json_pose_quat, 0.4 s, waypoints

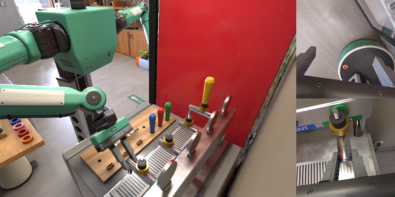R 589 -411 1015, 67 -16 -73, -24 -97 0, 23. L 246 481 832, 1 -1 -100, 48 -88 1, 110. Base. Camera 779 -649 1431, -39 74 -55, 88 47 -1
{"right": {"position": [0.589, -0.411, 1.015], "rotation": [0.044, 0.922, -0.113, 0.367], "gripper": 0.023}, "left": {"position": [0.246, 0.481, 0.832], "rotation": [0.004, 0.969, 0.248, 0.002], "gripper": 0.110}, "base": [0.000, 0.000, 0.000]}

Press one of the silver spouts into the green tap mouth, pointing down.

{"right": {"position": [0.587, -0.410, 1.015], "rotation": [0.043, 0.921, -0.110, 0.371], "gripper": 0.038}, "left": {"rotation": [0.005, 0.969, 0.247, 0.002]}, "base": [0.000, 0.000, -0.001]}
